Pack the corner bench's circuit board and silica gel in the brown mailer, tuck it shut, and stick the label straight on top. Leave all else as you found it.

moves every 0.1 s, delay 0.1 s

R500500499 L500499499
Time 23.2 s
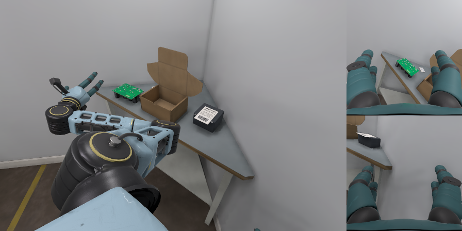C542 R568624265536507593589467468112t519434631i519566631m481566631r481434631e510613148 L409584386487507599591462515112t519566631i519434631m481434631r481566631e491594327 E557541

L508499499500504502500
L519499499499509504500
L536500499497517507500
L551500500496524510500
L563500501495530513500
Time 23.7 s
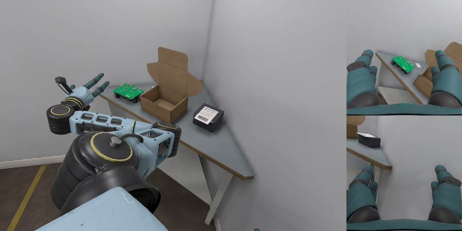C542 R568624265536507593589467468112t519434631i519566631m481566631r481434631e510613148 L420584386502510600595469501112t519566631i519434631m481434631r481566631e492597324 E557541

L568500501495533514500
L570500501495535514500e490526477
L571500502495535514500e478536469
L572500501495536514500e465540464
L572501499495536514500e455535466
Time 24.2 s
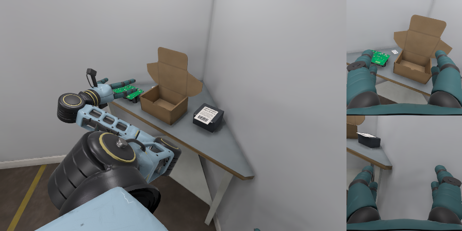C542 R568624265536507593589467468112t519434631i519566631m481566631r481434631e509613148 L450584387545523586589488456112t519566631i519434631m481434631r481566631e487609314 E557541

L572502496495535515500e447527471
L571503492495535515500e442518477
L571504488496535515500e438509485
L570504484496535515500e435498492
L570506478496534516500e439490501
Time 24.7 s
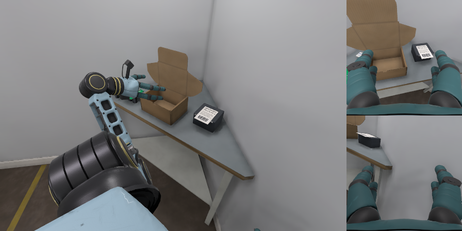C542 R568624265536507593589467468112t519434631i519566631m481566631r481434631e509613148 L479585384572541556562500421112t519566631i519434631m481434631r481566631e468616305 E557541

L569507472496534516500e446482509
L568509465497534517500e462480517
L567510459497533517500e469475522
L564511452498532517500e480475525
L561512445499531518500e491477526
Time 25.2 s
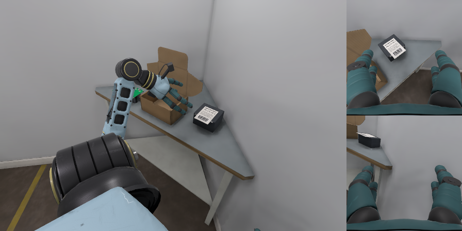C542 R568624265536507593589467468112t519434631i519566631m481566631r481434631e509613148 L512590368575565513512506401112t519566631i519434631m481434631r481566631e445607311 E557541

L558513440500531518500e502479528
L557514437500530517500
L554513439500528516500e510469536
L549512443500526515500e513463538
L539510454500521513500
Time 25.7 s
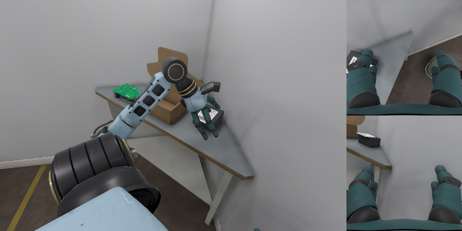C542 R568624265536507593589467468112t519434631i519566631m481566631r481434631e509613148 L535597342554582485468504405112t519566631i519434631m481434631r481566631e448595326 E557541

L528508466500515509500
L517504479500509505500
L508501488
L502499495499502500500
hold
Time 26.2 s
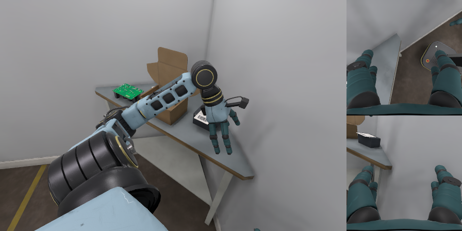C542 R568624265536507593589467468112t519434631i519566631m481566631r481434631e509613148 L543599332544587478454500411112t519566631i519434631m481434631r481566631e454590332 E557541

L500499499
hold
E491501
E467503
E434507
E400511
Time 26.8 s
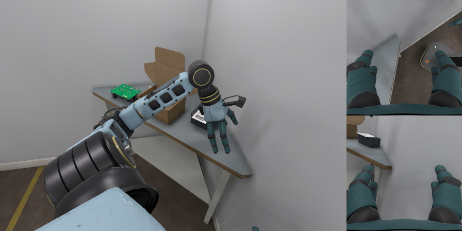C542 R565624270530507595591467474112t519434631i519566631m481566631r481434631e514612149 L536599335546587480460500408112t519566631i519434631m481434631r481566631e447590329 E553542

E374513
E362514
E365514
E384512
E415509
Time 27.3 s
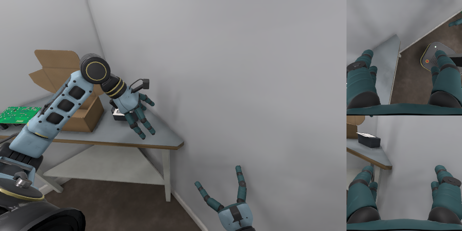C546 R523622302466507594588467534112t519434631i519566631m481566631r481434631e556611175 L460597336549587511523500403112t519566631i519434631m481434631r481566631e394588278 E516546

hold
hold
hold
hold
hold
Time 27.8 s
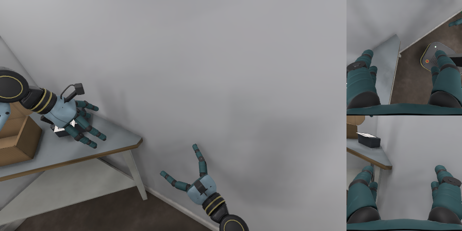C547 R505622306446507584578467553112t519434631i519566631m481566631r481434631e565610190 L436597325545587522545500411112t519566631i519434631m481434631r481566631e384587253 E503547

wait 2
B500501500
B500505502
B501511504
B501518506
B501526509
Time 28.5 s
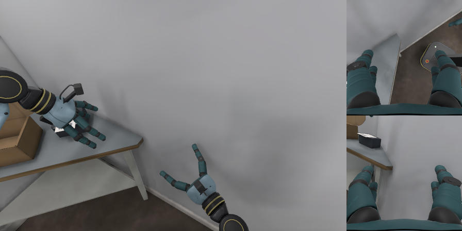C547 R504622306446507584578467553112t519434631i519566631m481566631r481434631e564610190 L435596325544587522545500411112t519566631i519434631m481434631r481566631e383587253 E503547

B501532511
B502538513
B502544515
B502549518
B502554519
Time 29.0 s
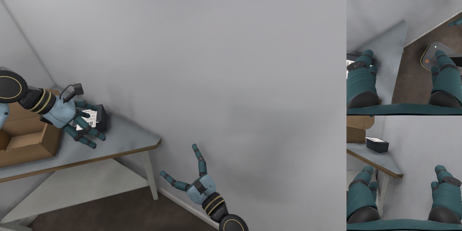C547 R504622306446507584578467553112t519434631i519566631m481566631r481434631e564610190 L435596325544587522545500411112t519566631i519434631m481434631r481566631e383587253 E503547

B502558520
B502561521
B502564523
B502566523
B502568524
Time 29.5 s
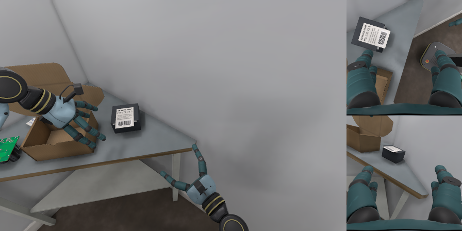C548 R504622306446507584578467553112t519434631i519566631m481566631r481434631e562610191 L435596325545587522545500411112t519566631i519434631m481434631r481566631e380587252 E503547

B502568524
B502568524
B502567523
B502566523
B502563522
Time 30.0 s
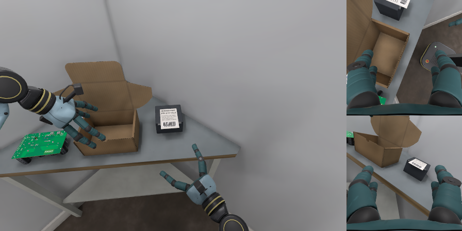C548 R505622306446507584578467553112t519434631i519566631m481566631r481434631e562610191 L436597325545587522545500411112t519566631i519434631m481434631r481566631e380587252 E503547

B502560521
B502557520
B502553519
B502547517
B502542514
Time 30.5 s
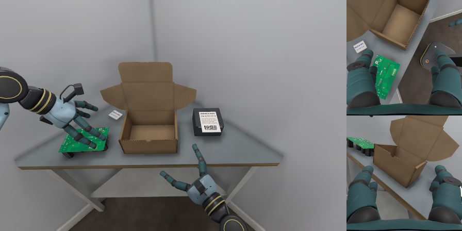C548 R505622306446507584578467553112t519434631i519566631m481566631r481434631e564610191 L436597325545587522545500411112t519566631i519434631m481434631r481566631e382587252 E503547

B502536512
B501530510
B501523509
B501517506
B500510504
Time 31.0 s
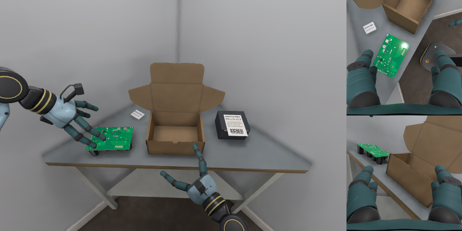C547 R505622306446507584578467553112t519434631i519566631m481566631r481434631e566610190 L436597325545587522545500411112t519566631i519434631m481434631r481566631e384587253 E503547

hold
hold
hold
hold
hold
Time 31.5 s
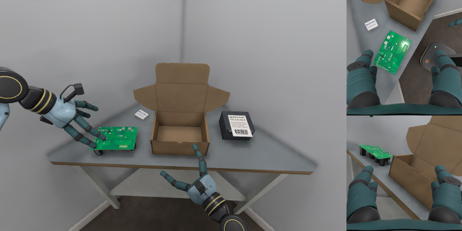C547 R505622306446507584578467553112t519434631i519566631m481566631r481434631e565610190 L436596325545587522545500411112t519566631i519434631m481434631r481566631e384587253 E503547

hold
hold
hold
Lt500501500i500499500m500499500r500501500
Lt500507497i500493497m500493497r500507497
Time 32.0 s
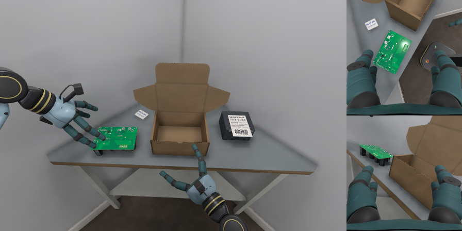C547 R505622306446507584578467553112t519434631i519566631m481566631r481434631e565610190 L435597325545587522545500411112t519566631i519434631m481434631r481566631e384587253 E503547

Lt500517491i500483491m500483491r500517491
Lt500524485i500476485m500476485r500524485
Lt500522484i500477484m500477484r500523484
hold
hold
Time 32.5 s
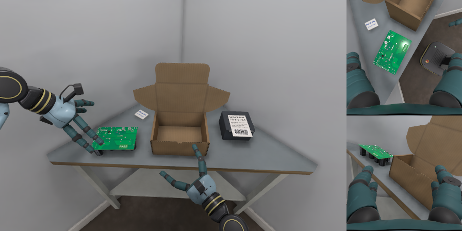C547 R505622306446507584578467553112t519434631i519566631m481566631r481434631e565610190 L435597325545587522545500411112t519593614i519409616m481409616r481591616e384587253 E503547

hold
hold
R511495501499497500500 L502503504499505505500t500489507i500510507m500510507r500490507
R523491503498495499500 L504506510497510511500t500487508i500513508m500513508r500487508
R540485506497491499500 L506510517496515517500t500487508e506481537
R552480508497488499500 L507512521495518521500t500489507i500510506m500510506r500490506e509477542
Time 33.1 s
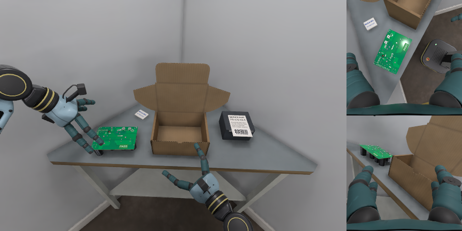C547 R508620307444508582576467556112t519434631i519566631m481566631r481434631e567610191 L436598327541589519540501408112t519585619i519412618m481412618r481588618e385586257 E503547

R561475511495486498500e562490523 L507515522495520523500t500495504i500509506m500509506r500491506e513476543
R565472514494486497500 L507516522495520524500t500496503i500504503m500504503r500496503e518478542
R566472518490487496500 L506521521496518522500i500503501m500503501r500497501e519482536
R564474523485489494500 L505526519497516520500t500494503i500508504m500508504r500492504e517482530
R559478530480492492500 L503534515498512514500t500499500i500502501m500502501r500498501e512489519
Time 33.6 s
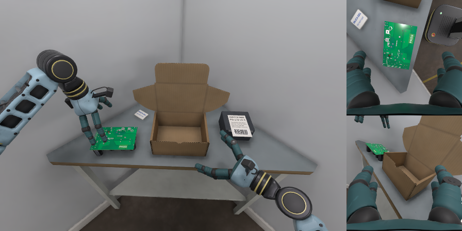C548 R535610312428520567561472574112t519434631i519566631m481566631r481434631e595604203 L438606336511599502510501400112t519575626i519423625m481423625r481577625e392575277 E503547

R553482535476496490500 L502540512499507509500t500496502i500507504m500507504r500493504
R546486537473499488500 L501538508t500502500i500499500m500499500r500501500
R540489535473501487500 L500530505t500501500
R532491529478501489500 L499518502501501500500t500502499
R524494521484502492500
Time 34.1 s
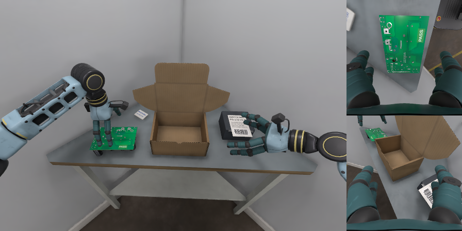C548 R556604326430552548553494584112t519434631i519566631m481566631r481434631e613590228 L438621341500600499501499400112t519574627i519427627m481427627r481573627e395576279 E503547

R514496511491501495500 L500502498
hold
hold
hold
hold
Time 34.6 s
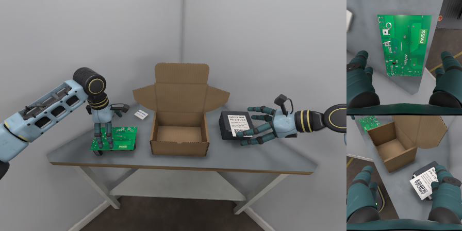C548 R561603330433561543554500584112t519434631i519566631m481566631r481434631e615587234 L438622341500600500500500400112t519574626i519426627m481426627r481574627e395577279 E503547

hold
hold
R499499498
L499499498
hold
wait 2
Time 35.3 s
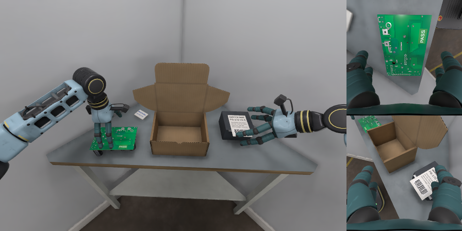C548 R560603330433561543554500584112t519434631i519566631m481566631r481434631e615587234 L438622341500600500500500400112t519574626i519426627m481426627r481574627e395577278 E503547

L500510499
L500521499
L500527499
L500527498
L500524499
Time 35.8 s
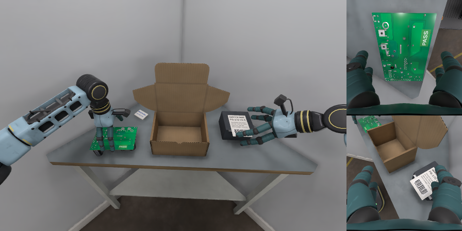C548 R560603330433561543554500584112t519434631i519566631m481566631r481434631e615587234 L438630341500600500500500400112t519574626i519426627m481426627r481574627e395579277 E503547

L500521499
L500514499
hold
hold
Lt500495503i500505503m500505503r500495503
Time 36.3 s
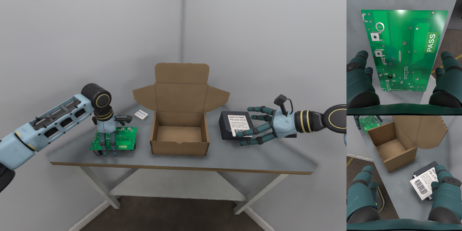C548 R560603330433561543554500584112t519434631i519566631m481566631r481434631e615587234 L438636341500600500500500400112t519574626i519426627m481426627r481574627e396581277 E503547

hold
Lt500495503i500506503m500506503r500495503
Lt500495503i500506503m500506503r500494503
Lt500495502i500505502m500505502r500494502
Lt500495501i500504501m500504501
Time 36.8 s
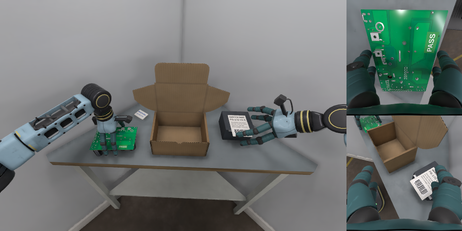C548 R560603330433561543554500584112t519434631i519566631m481566631r481434631e615587234 L438636341500600500500500400112t519567631i519433631m481433631r481567631e396581277 E503547

Lt500495501i500506501m500506501r500496501
Lt500495500i500504500m500504500r500497500
Lt500494502i500508503m500508503r500492503
Lt500484504i500525505m500525505r500474505
Lt500473504i500543504m500543504r500457503
Lt500469504i500548502m500548502r500452502
hold
